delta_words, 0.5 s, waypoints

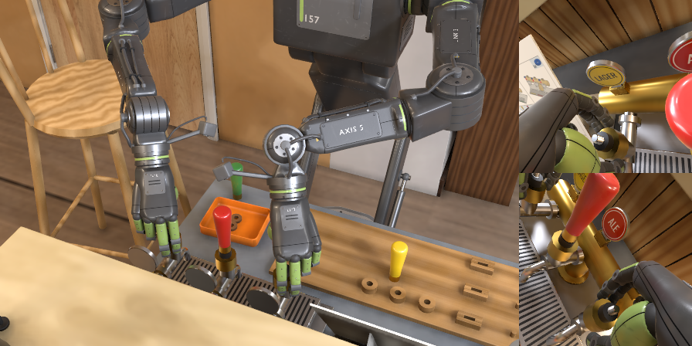R -176 834 804, 0 100 0, 14 0 -99, 40, tips 15 19 124, 24 74 126, 6 74 126, -10 41 65, -22 39 59. L 25 833 711, -1 100 0, -15 0 99, 40, tips 15 -19 125, 24 -75 126, 6 -74 126, -10 -40 66, -21 -40 59. Base. Camera 985, -1 65 76, 100 2 0

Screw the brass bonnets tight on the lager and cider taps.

R left 1 away 1 ccw 32 close 11t500505500i500494500m500494500r500500500l500500499 L left 2 ccw 32 close 22t500494500i500506500m500505500r500500500l500501501 B500500500
